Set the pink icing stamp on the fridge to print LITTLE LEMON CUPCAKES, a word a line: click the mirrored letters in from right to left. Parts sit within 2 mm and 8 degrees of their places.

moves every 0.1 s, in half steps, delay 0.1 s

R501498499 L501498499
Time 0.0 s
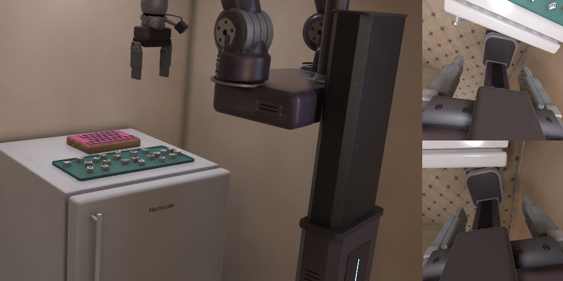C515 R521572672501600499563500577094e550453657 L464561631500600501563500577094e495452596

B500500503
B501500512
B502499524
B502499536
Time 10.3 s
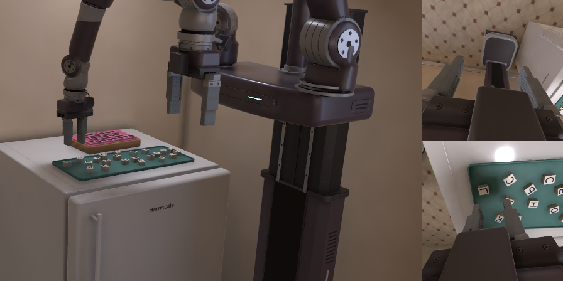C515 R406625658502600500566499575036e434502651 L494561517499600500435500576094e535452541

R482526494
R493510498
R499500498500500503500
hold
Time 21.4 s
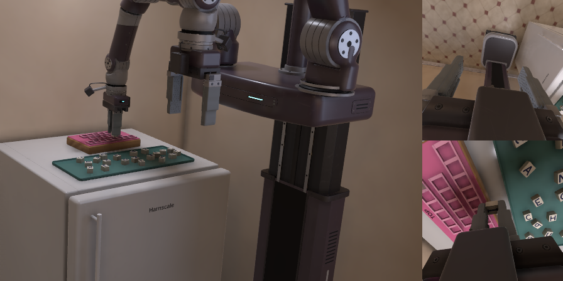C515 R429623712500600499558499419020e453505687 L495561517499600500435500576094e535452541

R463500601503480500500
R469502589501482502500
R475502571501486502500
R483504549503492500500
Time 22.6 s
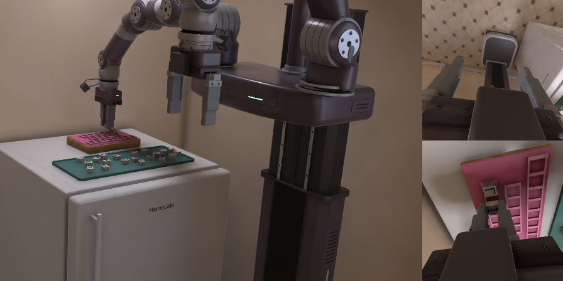C515 R420626735500600500570500429020e455525693 L495561517499600500435500576094e535452541

R503514498
R502510499
R502506499
R503506498
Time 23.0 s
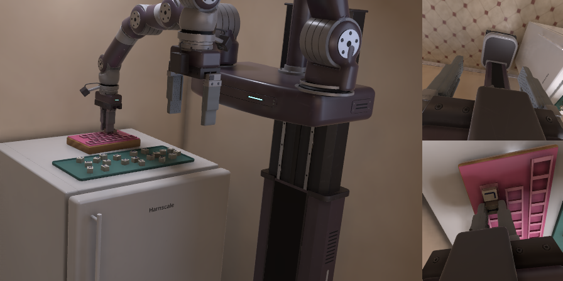C515 R420629735500600500571500429020e455528693 L495561517499600500435500576094e535452541

hold
R502500499
hold
hold
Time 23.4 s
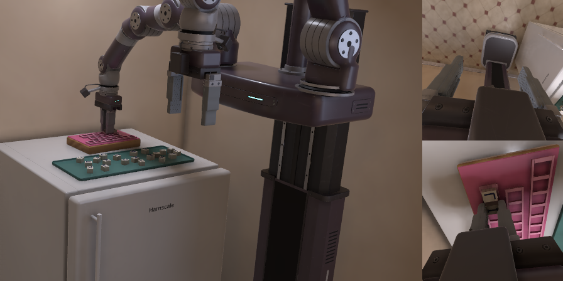C515 R420629735500600500571500429020e455528693 L495561517499600500435500576094e535452541

R502504499
R502510499
R502512499
R502514499
R502516499
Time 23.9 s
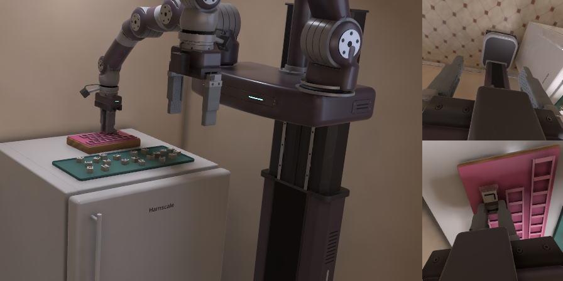C515 R420629735500600500571500429020e455530693 L495561517499600500435500576094e535452541

hold
hold
hold
R502510499
R502506499
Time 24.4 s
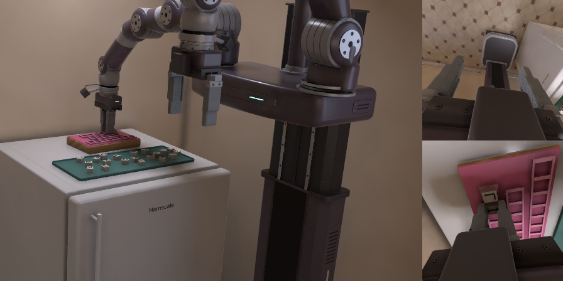C515 R420629735500600500571500429020e455530693 L495561517499600500435500576094e535452541

R502504499
R502500499500500500510
R502500499500500500508
hold
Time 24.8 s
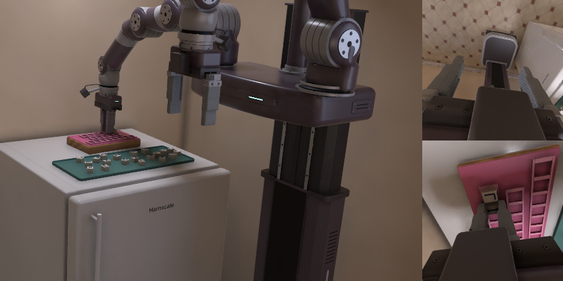C515 R420630735500600500571500429030e455529693 L495561517499600500435500576094e535452541

hold
R503492498
R503480498
R504466499500500500497
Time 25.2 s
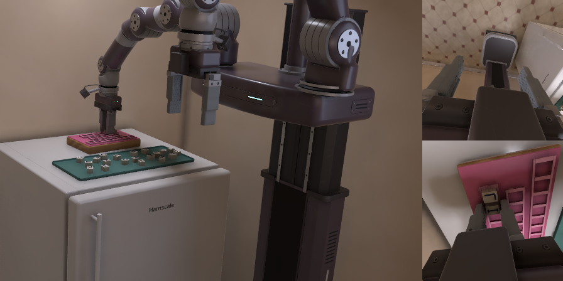C515 R420629735500600500571500429028e455527693 L495561517499600500435500576094e535452541

R513470494500496500500
R526480487500490500500
R547490475500478500500
R568492464500468500500
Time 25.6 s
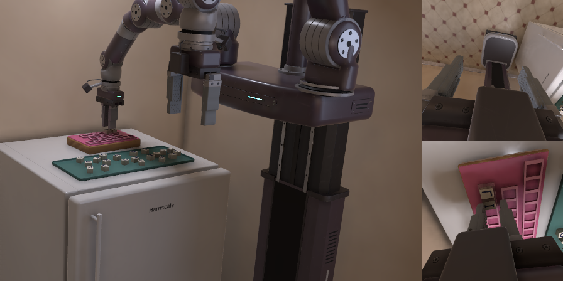C515 R423624733500600500574500433025e456518694 L495561517499600500435500576094e535452541

R588494453500460500500
R598496447499454498500
R603498443499452498500
R604500445499450498500
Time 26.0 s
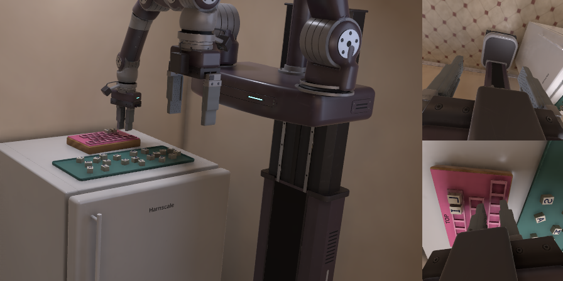C515 R441624724500600500591500458025e463505694 L495561517499600500435500576094e535452541

R606502444499450498500
R602506445499452498500
R589510452499458498500
R576512460499466498500
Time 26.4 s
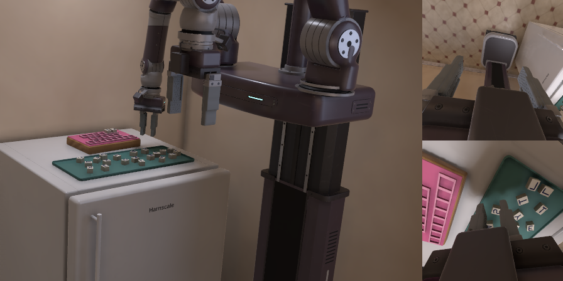C515 R462624712500600500600500491025e473500696 L495561517499600500435500576094e535452541

R552510472499476498500
R532506482500486500500
R514502492500494500500
hold
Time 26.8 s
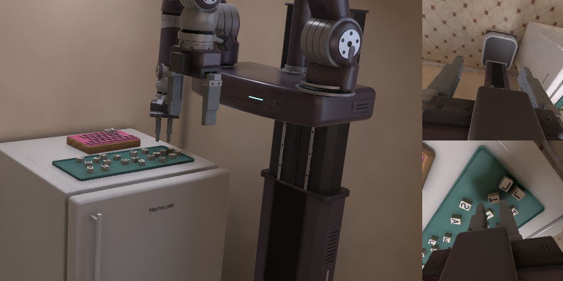C515 R472626708500600500600500506025e477500697 L495561517499600500435500576094e535452541

R502500499
hold
hold
R500512497
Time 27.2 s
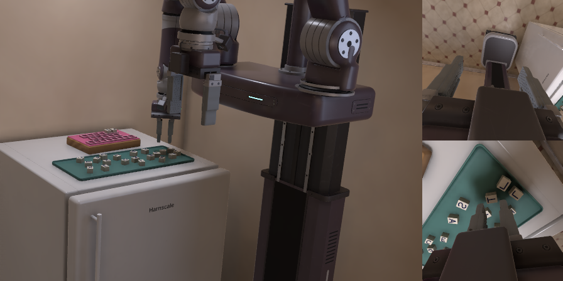C515 R472627708500600500600500507025e477500697 L495561517499600500435500576094e535452541

R499526496e488526517 Le501500502
R499536496e486534521
R500536497e490534516
R502526499e496528508
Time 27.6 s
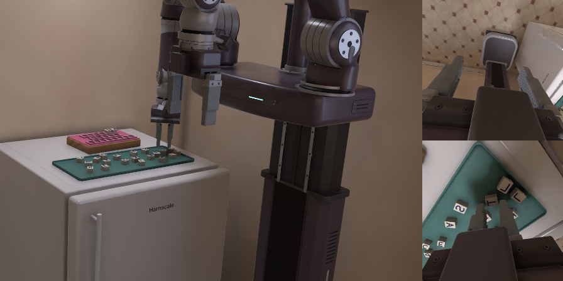C515 R472632707500600500600500507025e475506700 L495561517499600500435500576094e535452541

R502516499e499520506
R502506499e500510503
Re500502500
hold
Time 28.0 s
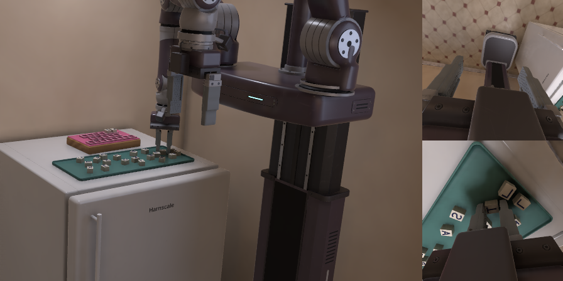C515 R472636707500600500600500507025e475509701 L495561517499600500435500576094e535452541

hold
hold
hold
R502498499500500500475
hold
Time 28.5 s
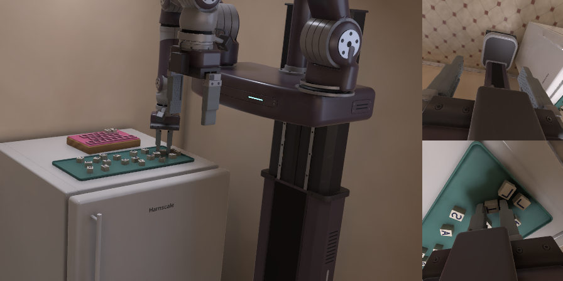C515 R472636707500600500600500507020e475509701 L495561517499600500435500576094e535452541

hold
hold
R502486499
R502466499
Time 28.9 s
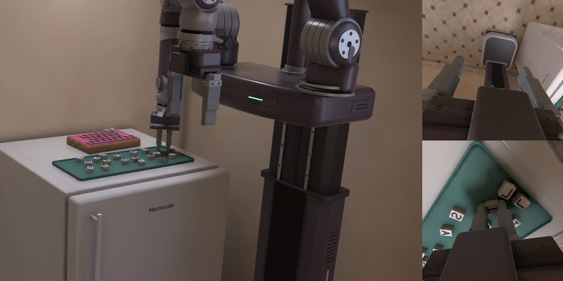C515 R472635707500600500600500507020e475508701 L495561517499600500435500576094e535452541

R496452501500502500500
R484450505500508500500
R463456514500516500500
R440468525500526500500
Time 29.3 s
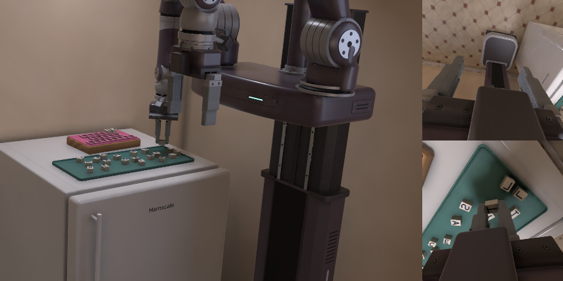C515 R468626709500600500600500501020e473499698 L495561517499600500435500576094e535452541

R417480533500536500500
R400490541500544500500
R391494543501548502500
R391496543500548503500
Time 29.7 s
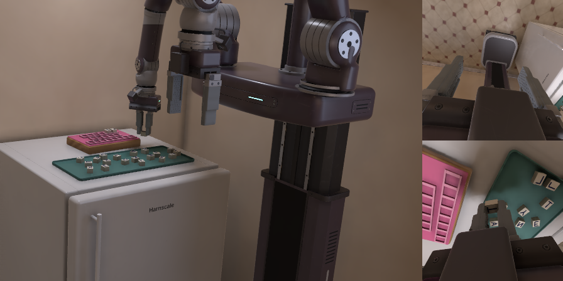C515 R448623717501600500596499472020e463501694 L495561517499600500435500576094e535452541

R391498543500548503500
R391500546501550502500
R398502543501546502500
R413502536502538503500
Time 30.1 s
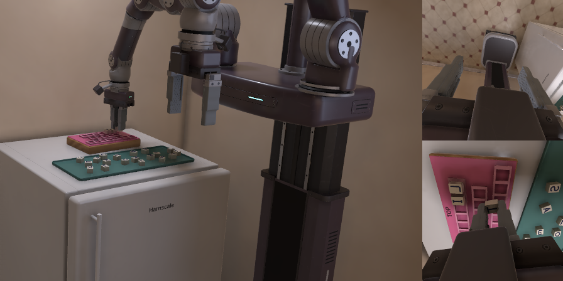C515 R426623726501600499581498441020e455513692 L495561517499600500435500576094e535452541

R434504527502528503500
R458502518501520502500
R480500511500512503500
R495500504
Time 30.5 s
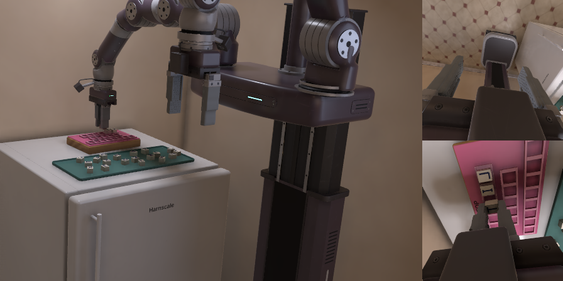C515 R416624730501600500570499429020e452522691 L495561517499600500435500576094e535452541

R501498502501500502500
hold
R502498499
R502504499
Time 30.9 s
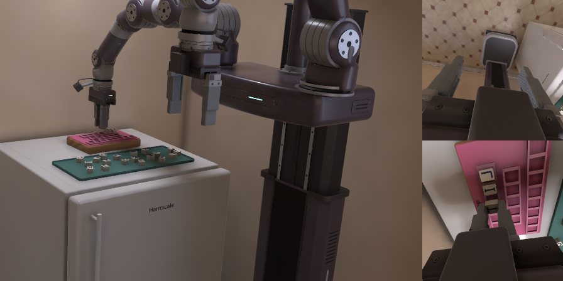C515 R415624731500600500570500429020e452522691 L495561517499600500435500576094e535452541

R502512499
R503516500
R504516499
R503512500
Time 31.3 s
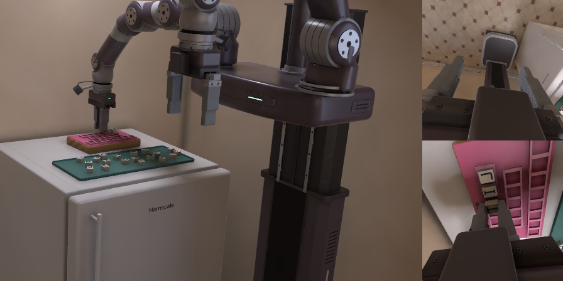C515 R415628731500600500570500429020e452525691 L495561517499600500435500576094e535452541

R503510498
R502506499
hold
R502500499
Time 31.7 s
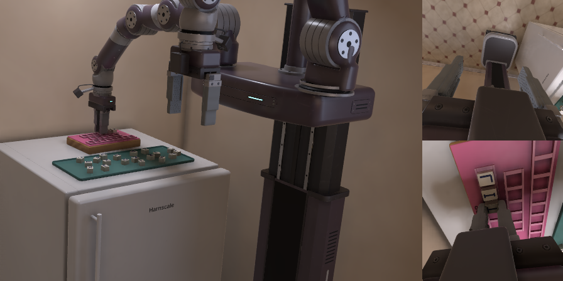C515 R415629731500600500570500429020e452527691 L495561517499600500435500576094e535452541

hold
hold
R502504499
R502510499
R502512499
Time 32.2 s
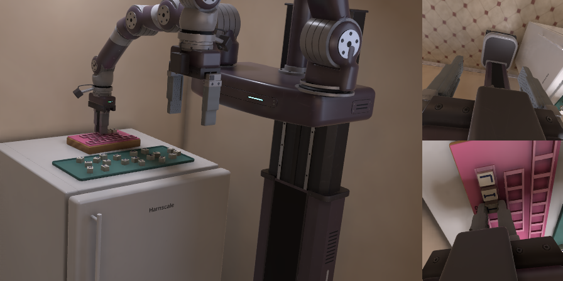C515 R416630731500600500570500429020e452528691 L495561517499600500435500576094e535452541

R502516499
hold
hold
hold
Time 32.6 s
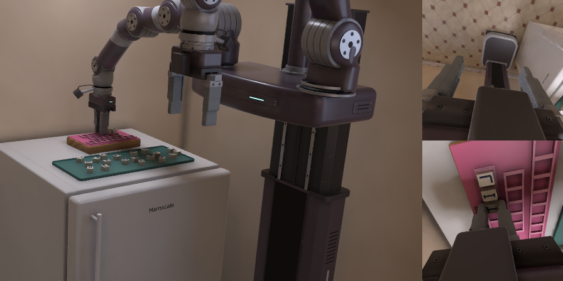C515 R416630731500600500570500429020e452529691 L495561517499600500435500576094e535452541

R502510499
R502506499
R502504499
R502500499500500500510
R502500499500500500508
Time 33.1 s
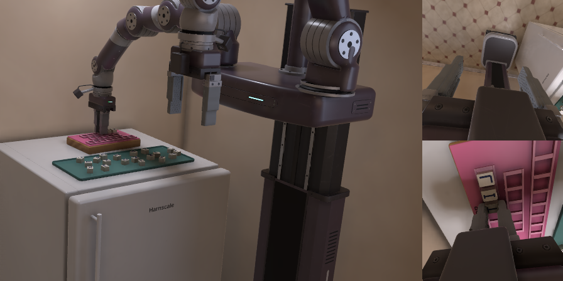C515 R416630731501600500570500429021e452528691 L495561517499600500435500576094e535452541

hold
hold
R502494499
R502478499
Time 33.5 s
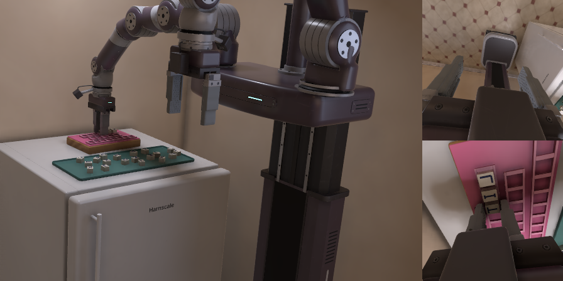C515 R415630731501600500570500429028e452528691 L495561517499600500435500576094e535452541

R504466499
R513468494500492500500
R527482486500484500500
R548490477500470500500
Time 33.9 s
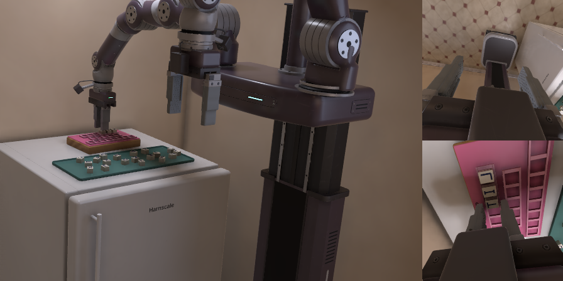C515 R417625730500600500573500431028e452520691 L495561517499600500435500576094e535452541

R571492467500456500500
R590494456500444500500
R604496450499436498500
R607498448499434498500
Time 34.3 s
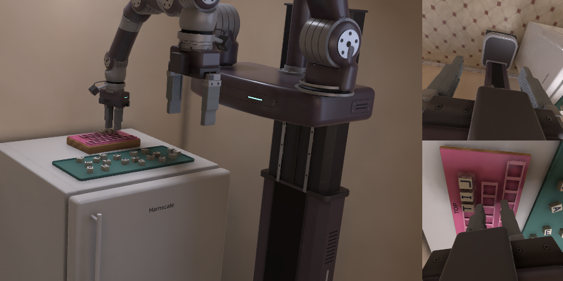C515 R432624723500600501591501459028e458507692 L495561517499600500435500576094e535452541

R607498448499432498500
R607500448499432498500
R608500450499432498500
R608502450500432497500
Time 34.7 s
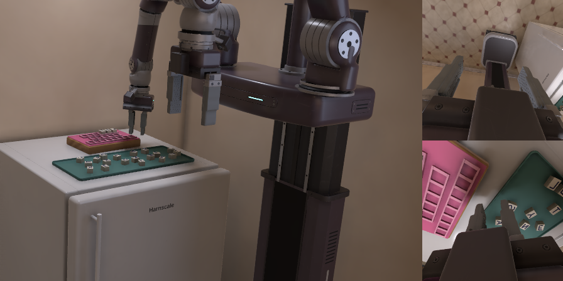C515 R454624712499600500600501507028e467499694 L495561517499600500435500576094e535452541

R605506449500434497500
R592510455499442498500e549502520
R574510464499452498500e542506523 Le496498498
R551508477499468498500e530508515
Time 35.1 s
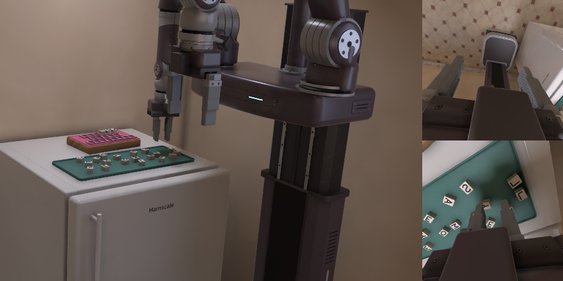C515 R474625702499600500587501549028e477498698 L495561517499600500435500576094e535452541

R533508487500480497500e519510508
R517504492e508506504
Re504500505
R502498496500500500500
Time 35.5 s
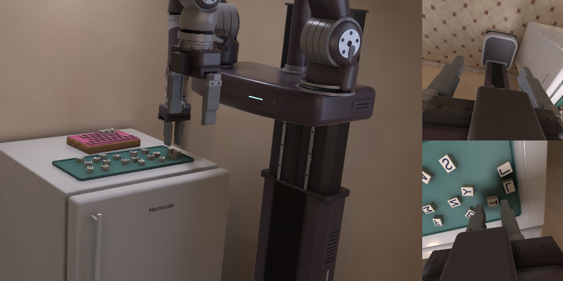C515 R480627700500600500580500560028e480499699 L495561517499600500435500576094e535452541

hold
hold
R500512500
R499526498
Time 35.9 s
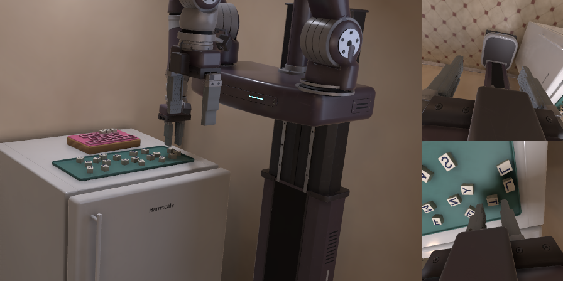C515 R480627700500600500580500560028e480500700 L495561517499600500435500576094e535452541

R500536497
R500534497
R502526499
R502516499
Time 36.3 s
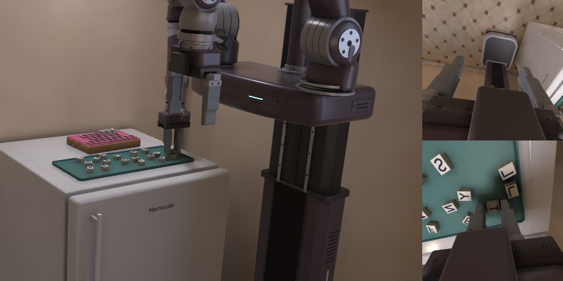C515 R479634700500600500580500560028e479507701 L495561517499600500435500576094e535452541

hold
hold
hold
R502498499500500500472
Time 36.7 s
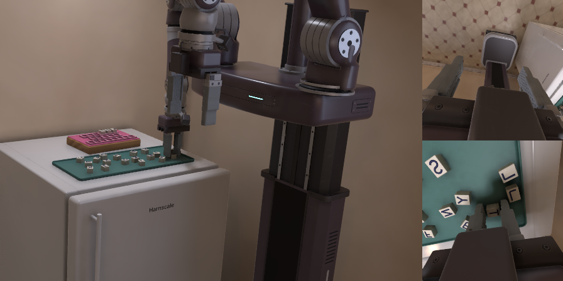C515 R479635700500600500580500560028e479508701 L495561517499600500435500576094e535452541

hold
hold
hold
R500488497
R500468497
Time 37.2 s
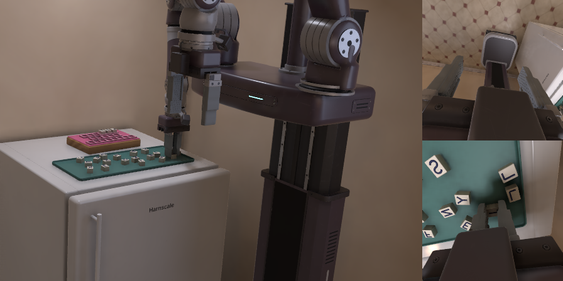C515 R479635700500600500580500560020e479507701 L495561517499600500435500576094e535452541

R496454501500496500500
R485450507500488500500
R464458513500474500500
R439468523500456500500
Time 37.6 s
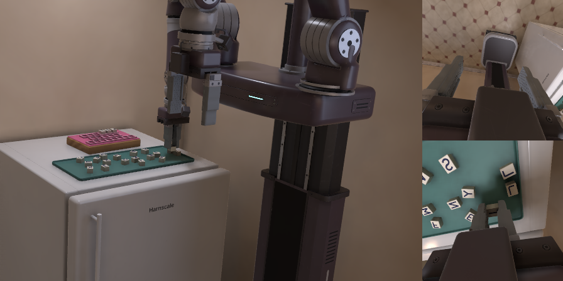C515 R477626701500600500576500564020e477498698 L495561517499600500435500576094e535452541

R417480533500440500500
R402490540500428500500
R394496541500422500500
R390496542501420502500
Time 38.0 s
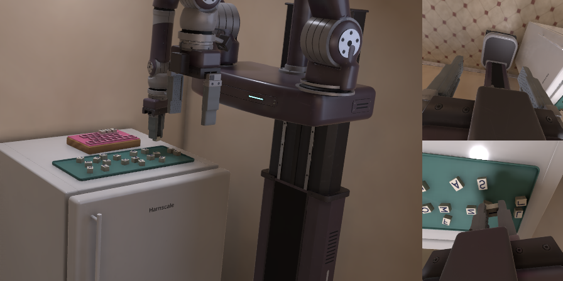C515 R459623708501600500540500591020e466498694 L495561517499600500435500576094e535452541

R390496542501420502500
R390498542501420502500
R391498543501420502500
R391500543501420502500
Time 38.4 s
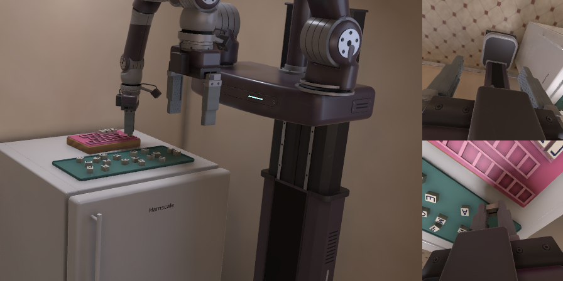C515 R436623717501600500484500599020e456505691 L495561517499600500435500576094e535452541

R399502540501426502500
R413504536501436502500
R434502527501452502500
R460502517501470502500
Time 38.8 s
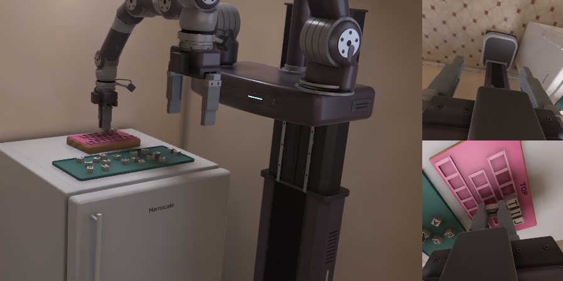C515 R415624726501600500435501576020e450519689 L494561517499600500435500576094e535452541

R479500509501484502500
hold
hold
hold
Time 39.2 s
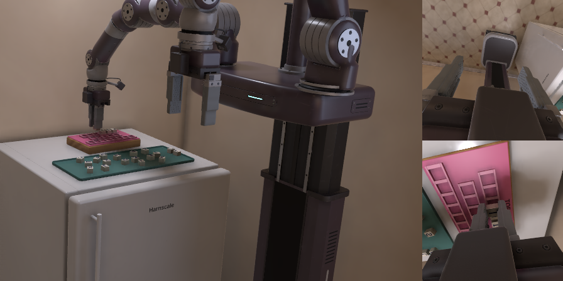C515 R412624727500600500430500571020e449522689 L495561517499600500435500576094e535452541

hold
R502508499
R502516499
R503518498498498501500
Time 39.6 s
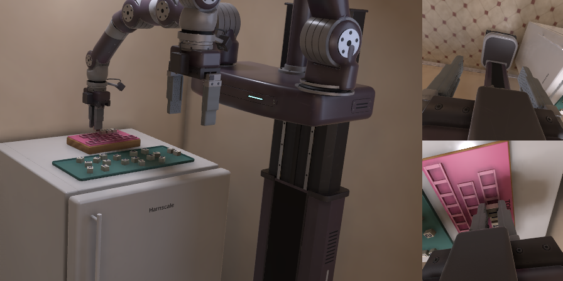C515 R412626727500600500430500572020e449524689 L495561517499600500435500576094e535452541

R503514500
R503510500
R502508499
hold
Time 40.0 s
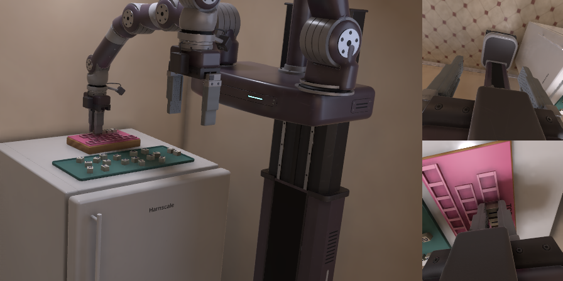C515 R412629727500600499430500571020e450527689 L495561517499600500435500576094e535452541

R502502499
hold
hold
R502506499
